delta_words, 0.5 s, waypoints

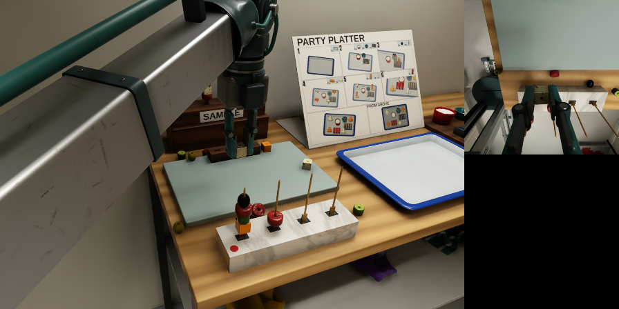R 21 289 509, -1 100 0, 92 0 40, 20. Base. Camera 442, 1 52 86, 100 -3 0

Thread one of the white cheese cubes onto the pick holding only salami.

R right 62 up 33 near 82 cw 3 close 5 B500500500
